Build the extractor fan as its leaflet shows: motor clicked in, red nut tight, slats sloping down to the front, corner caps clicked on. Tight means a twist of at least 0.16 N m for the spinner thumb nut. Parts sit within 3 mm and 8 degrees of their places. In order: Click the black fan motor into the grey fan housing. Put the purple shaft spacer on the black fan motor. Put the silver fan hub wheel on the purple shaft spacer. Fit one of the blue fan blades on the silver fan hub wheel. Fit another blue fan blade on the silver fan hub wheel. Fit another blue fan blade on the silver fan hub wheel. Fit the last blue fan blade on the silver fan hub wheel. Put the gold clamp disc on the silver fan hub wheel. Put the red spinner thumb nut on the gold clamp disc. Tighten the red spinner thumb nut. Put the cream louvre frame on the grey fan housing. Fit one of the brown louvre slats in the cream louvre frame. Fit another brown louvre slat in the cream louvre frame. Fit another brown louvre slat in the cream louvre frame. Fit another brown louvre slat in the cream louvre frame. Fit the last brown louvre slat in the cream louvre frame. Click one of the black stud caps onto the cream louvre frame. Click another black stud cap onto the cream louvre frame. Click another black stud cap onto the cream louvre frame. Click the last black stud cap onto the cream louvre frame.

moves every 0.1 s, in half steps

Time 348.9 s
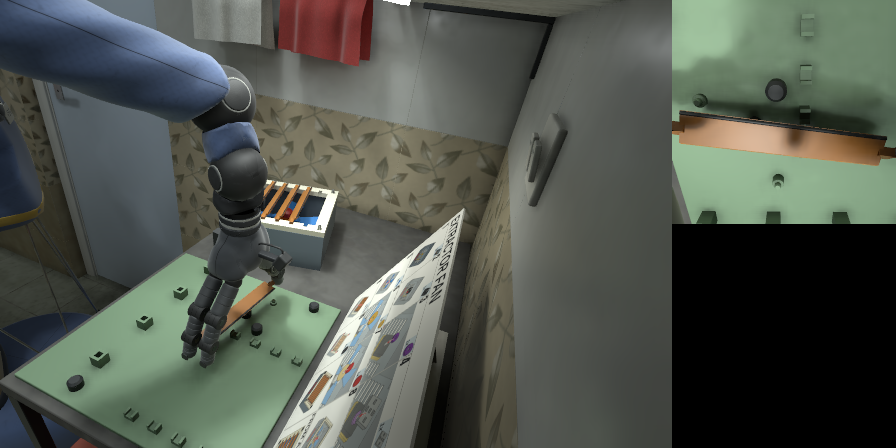C530 R472618369499600502455502411152t500394668i515602671m485606668e376490330

R498476507500498497500
R501470516500496494500
R505460531497496489500
R512454547495494483500t500502501m500495503
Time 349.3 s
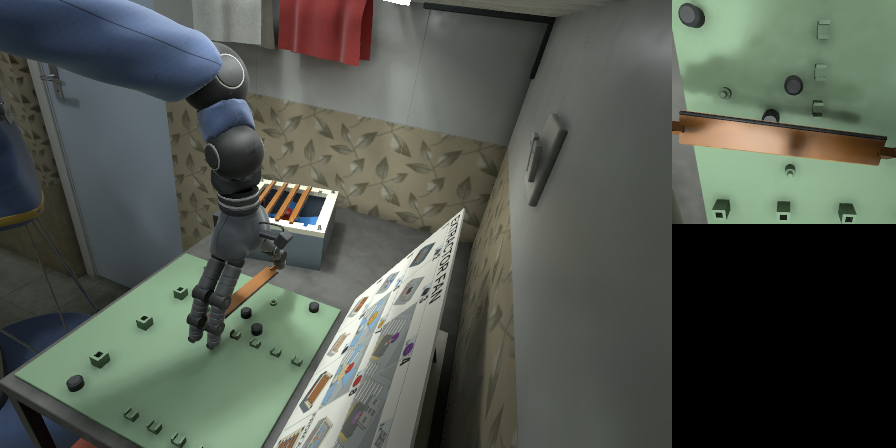C530 R473611374506600501458503409152t500394668i515602671m485606668e373487330

R517448564494492476500
R521446577494490470500
R523448585492488469500
R525454590491488467500
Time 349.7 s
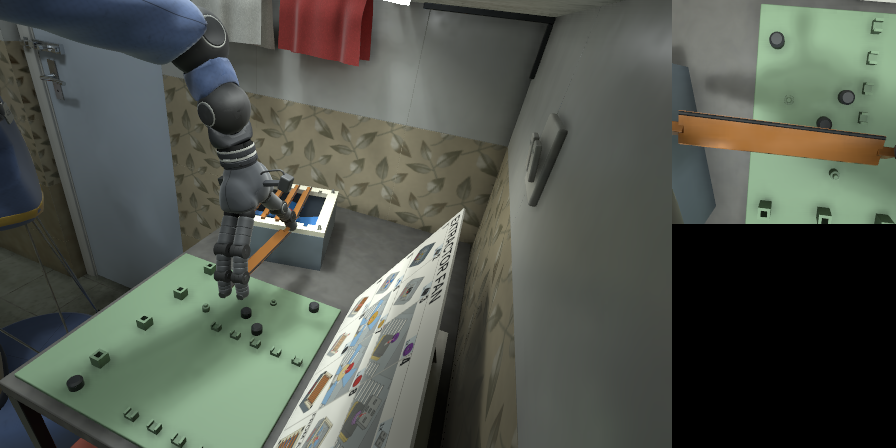C530 R479600392528596496467506406152t500394667i515601671m485606669e372484332

R526464594490488466500e525506509
R527472598488488464500
R529480600488488464500
R527486598488488464500e566522526
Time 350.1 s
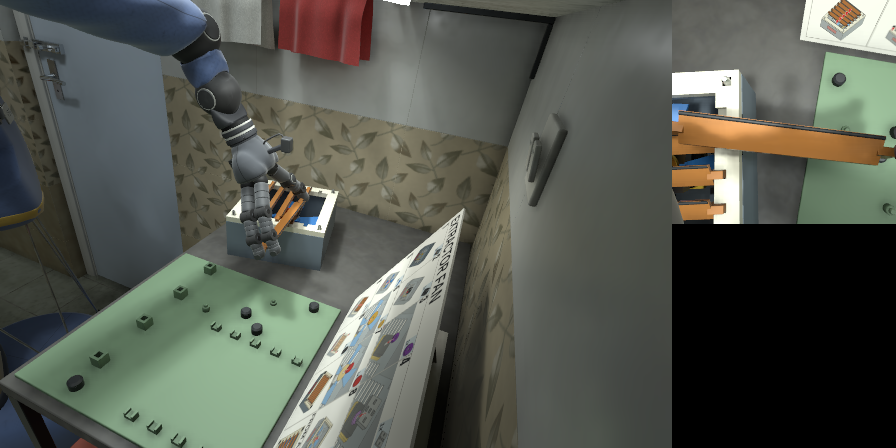C530 R485595411549587491476504403152t500394667i515601671m485606669e380483338

R523490585488490467500e569526526
R518494568491492473500e560514534
R516492560491494476500e554500542
R514494558491494479500
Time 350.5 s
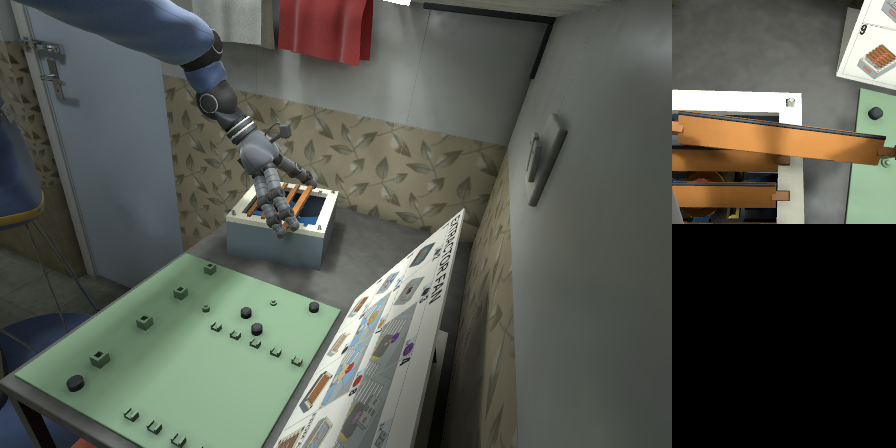C530 R491593429568572488483500402152t500394667i515601671m485606669e394483347

R514498556492494480500
R513502551492496480500
R514504550492496480500
R514508550491494481500
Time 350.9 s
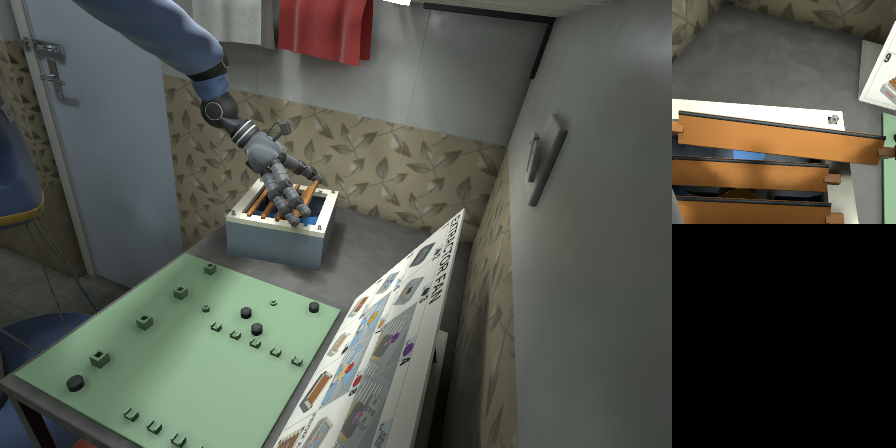C530 R495594439577562486485496401152t500394667i515601671m485606669e406478364

R512512547491494481500
R509516541493496484500
R506518530496498490500
R502514517497498494500
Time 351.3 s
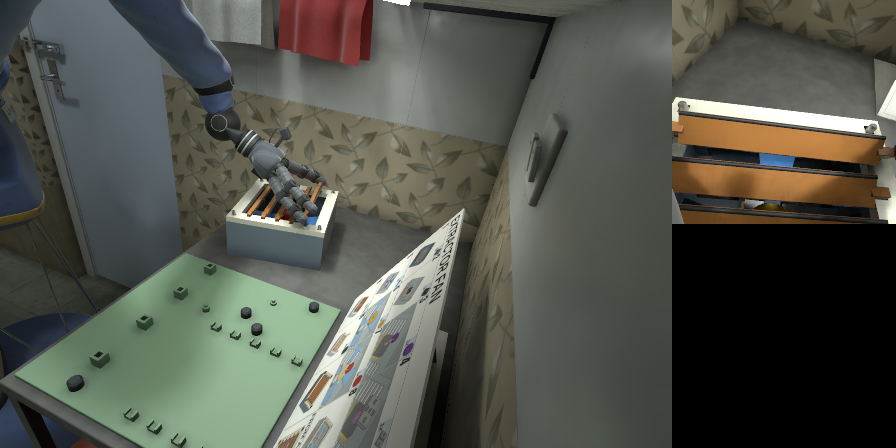C530 R498598448584552485487492401152t500394667i515601671m485606669e416475383

R498506507
R496500501
hold
hold
R499498501
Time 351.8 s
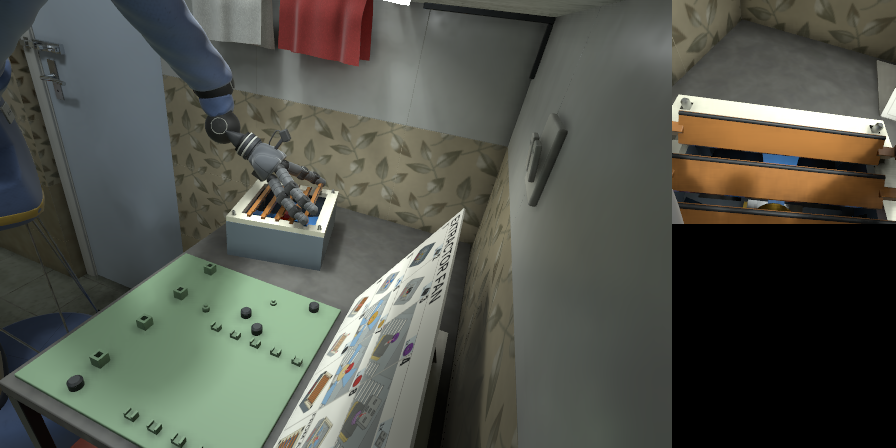C530 R498599449584552485488492401152t500394667i515601671m485606669e417475385

R497500500
R497500500
R497500500
R497500500
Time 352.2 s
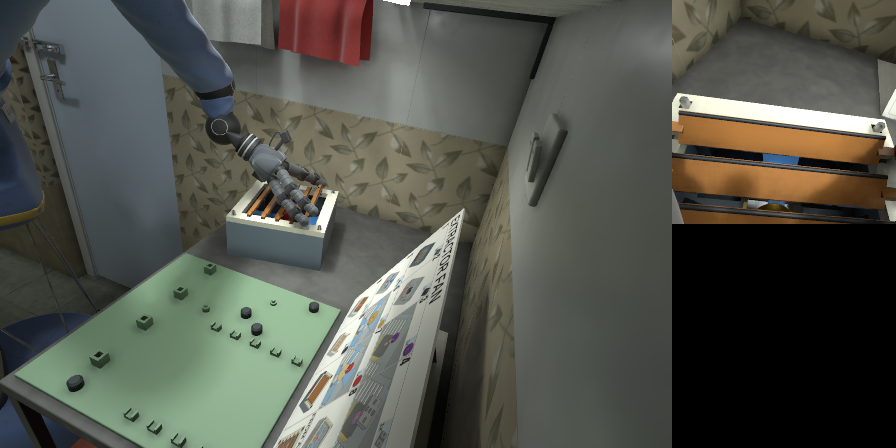C530 R498600449584552485488491401152t500394667i515601671m485606669e418476385

R497500500t500503502m500497502
R493500501
R490500501
R496498501501500510500
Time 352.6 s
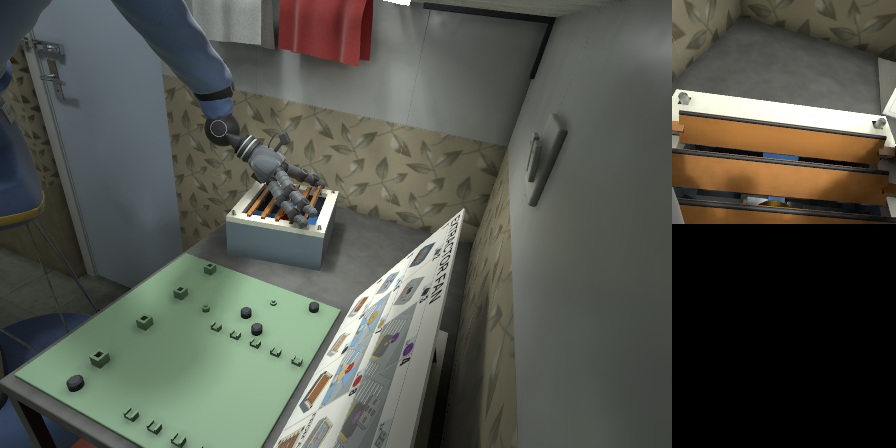C530 R498601449584552485488492401152t500394668i515601671m485606669e418476386

R501498499504500521500
R503498497504500527500
R504498499504498527500
R504498502504498524500
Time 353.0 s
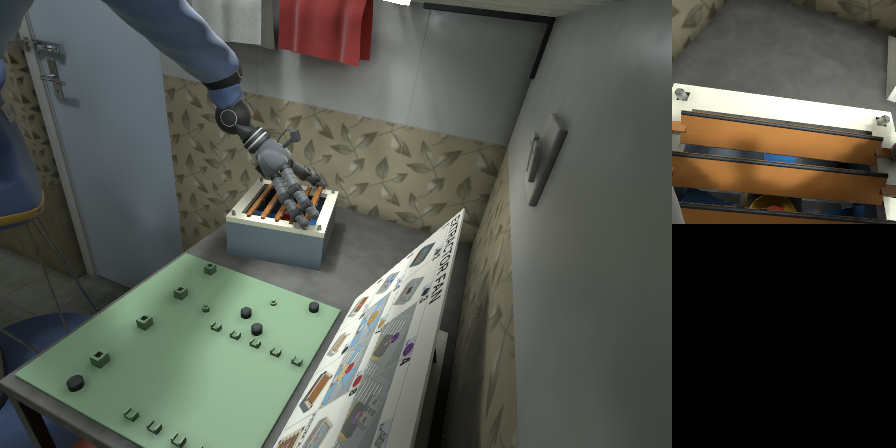C530 R499601449574566487490492401152t500395668i515601671m485605669e414479374

R503500500502500520500i500499501
hold
R499498501500500503500
Rm500497501
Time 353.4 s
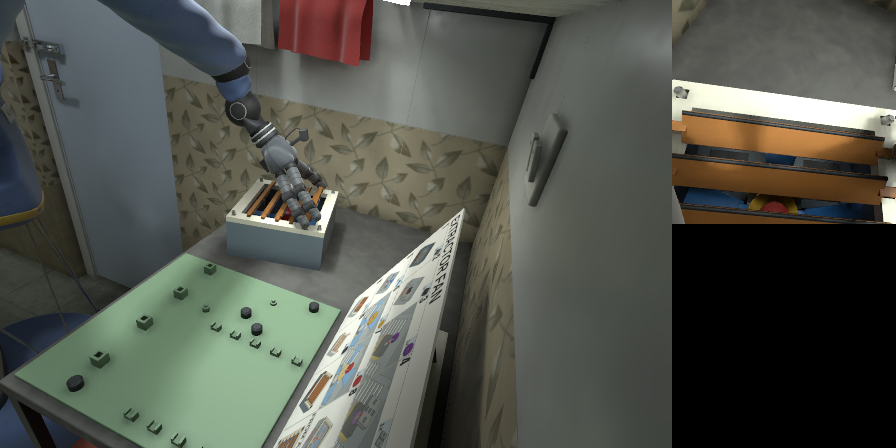C530 R499601449567573488490493401152t500395668i515601672m485605669e413480371

hold
Rm500498501
Rt500501501m500499501
Rt500499499i500501499m500501499
Rt500497498i500503498m500502498
Rt500496497i500504497m500504497
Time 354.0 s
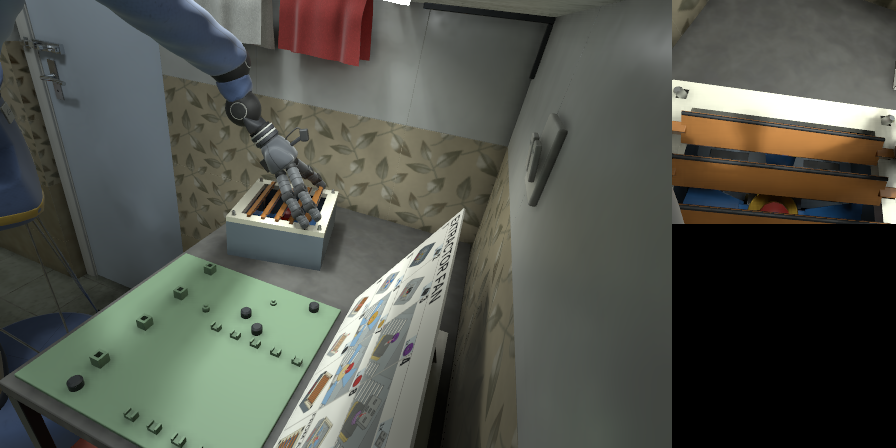C530 R499601448567573489490493401152t500394667i515602671m485607668e413480371

Rt500495496i500505496m500505496
Rt500490491i500511492m500508494
Rt500489491m500506496
Rt500493494m500503498
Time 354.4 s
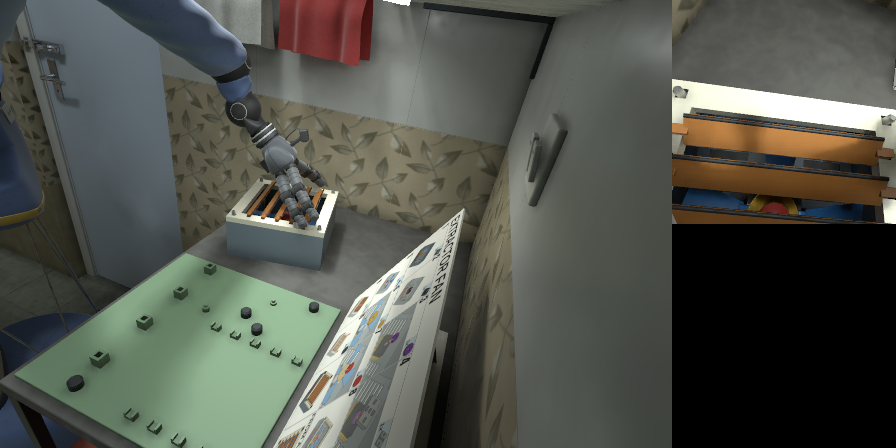C530 R499602449567573488490493401152t500384659i515612664m485614662e413480371

Rt500499500
Rt500502502
hold
R497494500
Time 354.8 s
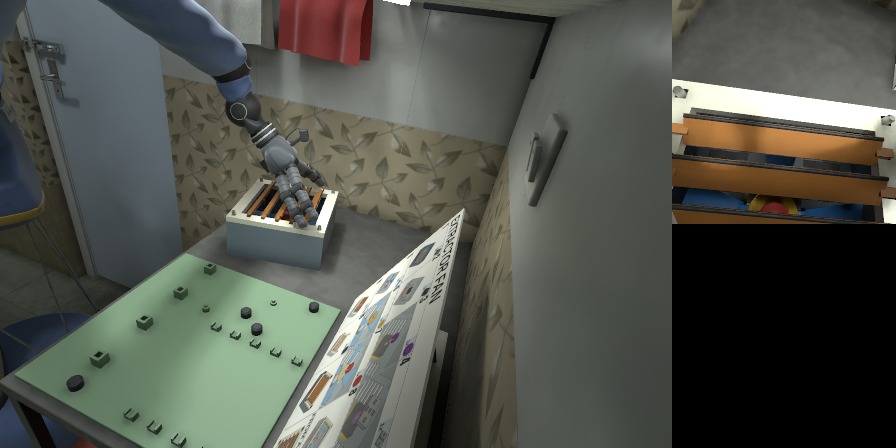C530 R499602449567573488490493401152t500384660i515613663m485614662e413480371

R497490500
R497484500
R497472500
R497464500
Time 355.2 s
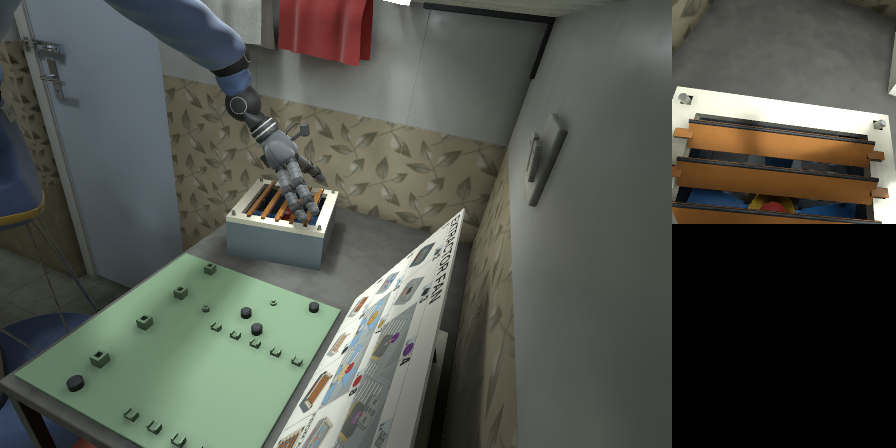C530 R499598448567573488490493401152t500385660i515613663m485614662e411479371

R496468501
R496474501
R497484500
hold
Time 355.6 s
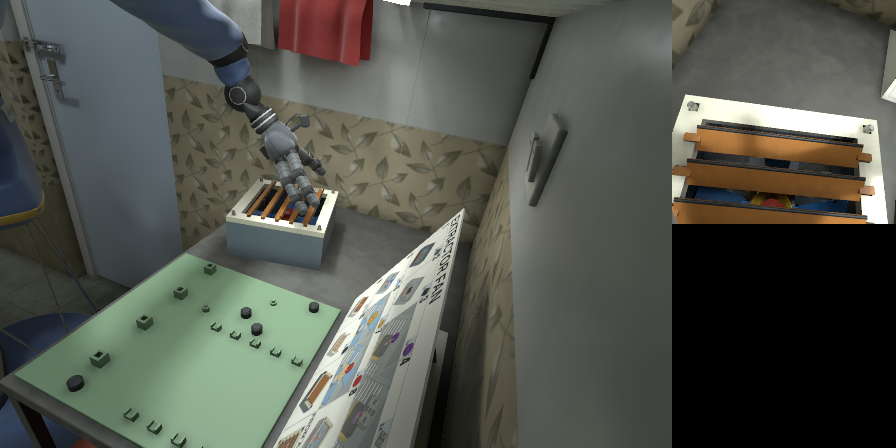C530 R499593448567573488490493401152t500385660i515613663m485614662e409477370

R499496501
hold
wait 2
Rt500501501i500500501m500499501
Rt500507506i500495505m500493506
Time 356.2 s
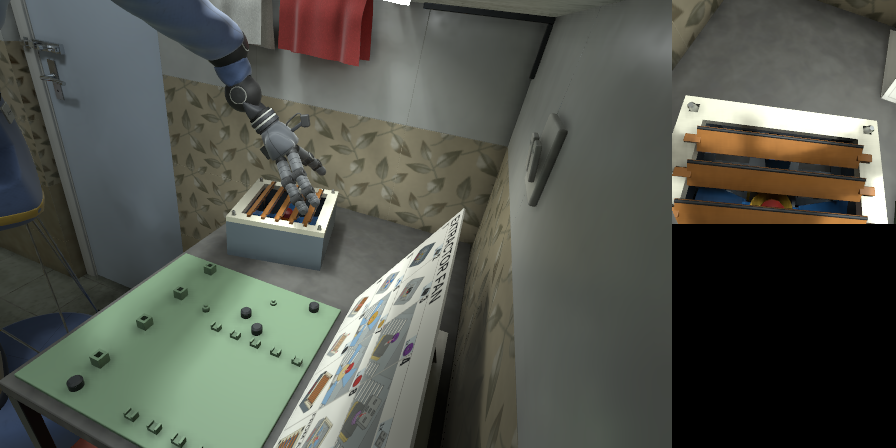C530 R499593448567573488490493401152t500385661i515613663m485614663e409477370

Rt500515512i500486511m500485511
Rt500520514i500480513m500480513
Rt500517511i500482511m500482511
Rt500511506
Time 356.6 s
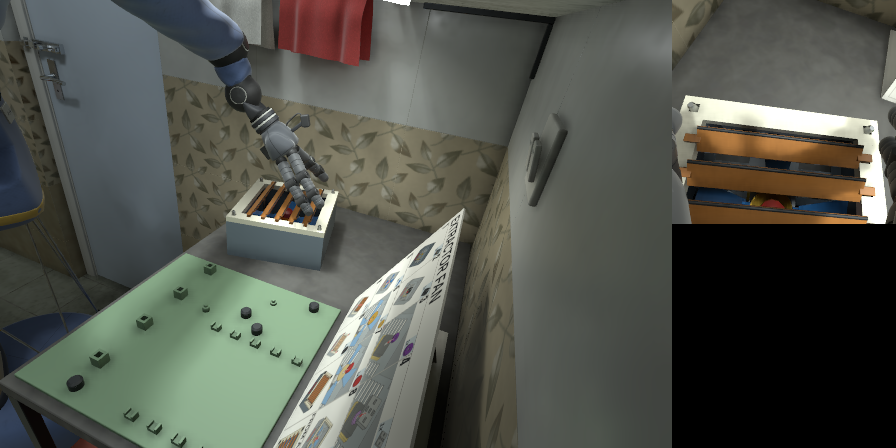C530 R499593449567573488490493401152t500405675i515594676m485594676e409477370

hold
hold
hold
Rt500508500i500491500m500491500
R496494498t500512500i500487500m500488500
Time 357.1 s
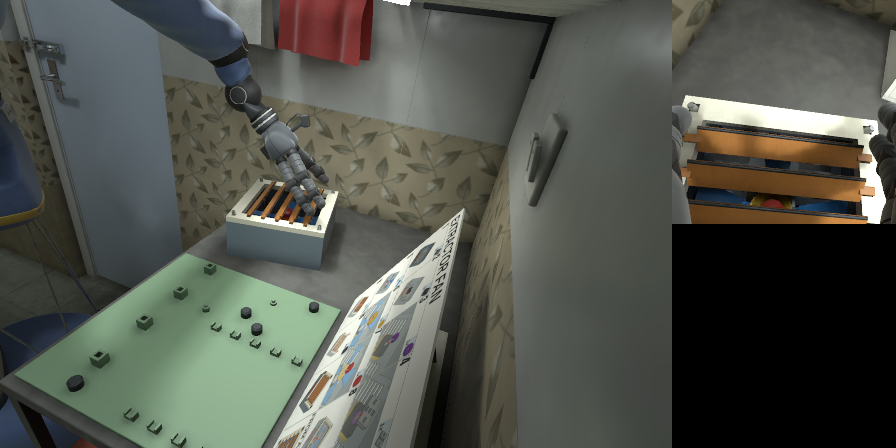C530 R499593449567573488490493401152t500410677i515589678m485589678e409477370

R497492494500500503500t500511500m500489500
R497488489501500504500t500509499i500489499m500490499
R499486482503500506500t500507500i500489500m500489500
R498488474503500509500t500506500i500488500m500489500
